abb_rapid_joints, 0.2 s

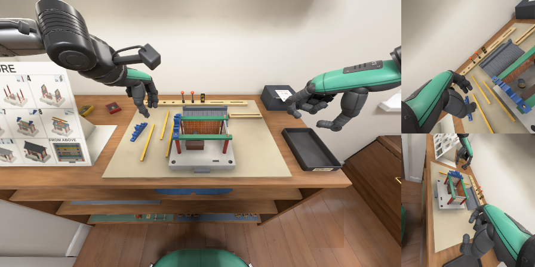R joints 116 89 -78 128 111 -71 -9, 417 -236 188, 0 1 -100, 64 77 1, 17, tips 17 25 107, 17 70 108, 6 44 74, -10 40 66, -21 39 59. L joints 143 57 -116 123 78 -65 63, 518 151 152, 1 0 -100, -99 12 -1, 30, tips 15 -24 125, 24 -69 126, 7 -69 126, -10 -41 66, -21 -39 60. Torso joints 152. Base. Head 0 33. Camera 196 0 389, 68 0 -73, 0 -100 0
T_ROB_R: MoveAbsJ [115.9,89.0,-77.9,128.3,111.1,-71.3,-8.5], vmax, fine, tool0;
T_ROB_R: g_MoveTo 16.8;
T_ROB_R: Set_thumb [16.8,24.9,106.7];
T_ROB_R: Set_index [17.1,69.9,108.1];
T_ROB_R: Set_middle [5.7,43.6,74.2];
T_ROB_R: Set_ring [-10.1,40.4,66.0];
T_ROB_R: Set_little [-21.2,38.8,59.2];
T_ROB_L: MoveAbsJ [143.4,56.9,-116.5,123.5,77.8,-64.8,62.9], vmax, fine, tool0;
T_ROB_L: g_MoveTo 30.0;
T_ROB_L: Set_thumb [15.2,-24.3,124.7];
T_ROB_L: Set_index [23.5,-69.4,125.7];
T_ROB_L: Set_middle [6.7,-69.3,125.7];
T_ROB_L: Set_ring [-9.8,-40.6,65.5];
T_ROB_L: Set_little [-21.0,-38.9,59.6];
Set_torso [152.1];
Set_base [0.0,0.0,0.0];
Set_head [0.0,32.6];

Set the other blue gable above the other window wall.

T_ROB_R: MoveAbsJ [115.8,88.9,-78.0,128.3,111.1,-71.2,-8.6], vmax, fine, tool0;
T_ROB_R: g_MoveTo 17.0;
T_ROB_R: Set_thumb [16.7,24.7,106.7];
T_ROB_R: Set_index [17.1,69.9,108.0];
T_ROB_R: Set_middle [5.7,43.6,74.3];
T_ROB_R: Set_ring [-10.2,40.5,65.6];
T_ROB_R: Set_little [-21.6,38.7,58.9];
T_ROB_L: MoveAbsJ [144.1,54.9,-118.6,123.3,74.9,-68.8,73.6], vmax, fine, tool0;
T_ROB_L: g_MoveTo 29.8;
T_ROB_L: Set_thumb [15.4,-24.3,124.6];
T_ROB_L: Set_index [23.5,-69.5,125.7];
T_ROB_L: Set_middle [6.6,-69.4,125.6];
T_ROB_L: Set_little [-21.5,-39.3,59.3];
Set_base [0.0,-0.1,0.0];
